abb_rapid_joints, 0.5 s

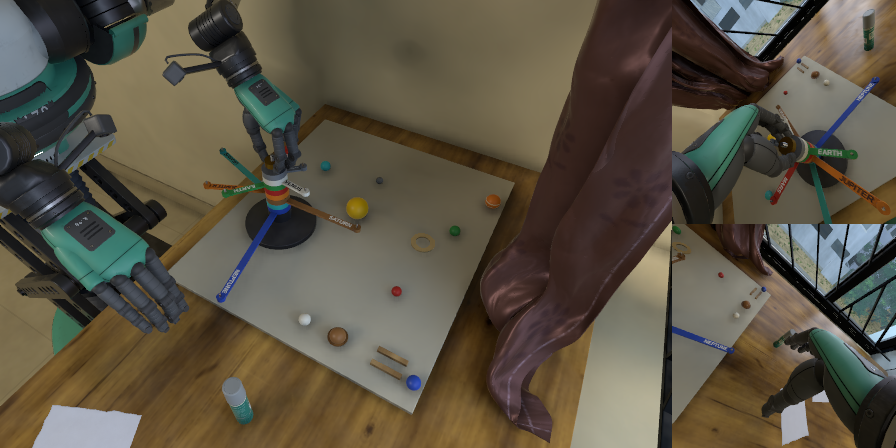R joints 54 37 -37 132 35 -109 54, 462 -118 172, 0 0 -100, 100 0 0, 96, tips 15 -12 123, 21 106 124, 4 106 125, -13 107 122, -28 104 102. L joints 125 72 -111 137 64 -68 63, 449 182 167, -1 1 -100, -99 14 1, 22, tips 15 -27 124, 24 -64 126, 6 -64 125, -9 -40 62, -21 -40 56. Torso joints 190. Base. Camera 835 -269 641, -34 58 -74, 86 50 0
T_ROB_R: MoveAbsJ [53.8,36.9,-37.4,132.5,34.7,-109.1,54.2], vmax, fine, tool0;
T_ROB_R: g_MoveTo 96.0;
T_ROB_R: Set_thumb [14.9,-12.0,123.1];
T_ROB_R: Set_index [21.1,105.6,124.2];
T_ROB_R: Set_middle [3.9,106.3,125.3];
T_ROB_R: Set_ring [-12.6,106.7,121.6];
T_ROB_R: Set_little [-28.1,104.4,102.2];
T_ROB_L: MoveAbsJ [125.1,71.7,-110.6,136.9,64.4,-67.6,63.4], vmax, fine, tool0;
T_ROB_L: g_MoveTo 21.8;
T_ROB_L: Set_thumb [15.0,-27.0,124.1];
T_ROB_L: Set_index [24.1,-63.7,126.0];
T_ROB_L: Set_middle [6.3,-63.9,124.8];
T_ROB_L: Set_ring [-9.4,-40.2,62.1];
T_ROB_L: Set_little [-20.8,-40.0,55.9];
Set_torso [190.0];
Set_base [0.0,0.0,0.0];

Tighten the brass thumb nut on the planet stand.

T_ROB_R: MoveAbsJ [53.9,36.8,-37.5,132.5,34.7,-109.1,54.2], vmax, fine, tool0;
T_ROB_L: MoveAbsJ [120.9,75.8,-107.7,123.7,102.9,-53.0,-13.8], vmax, fine, tool0;
T_ROB_L: g_MoveTo 6.6;
T_ROB_L: Set_thumb [16.2,-43.1,119.1];
T_ROB_L: Set_index [22.1,-51.5,122.0];
T_ROB_L: Set_middle [6.3,-57.3,122.7];
T_ROB_L: Set_ring [-10.4,-41.0,57.2];
T_ROB_L: Set_little [-21.1,-41.0,52.3];
Set_base [-0.2,-0.1,0.0];
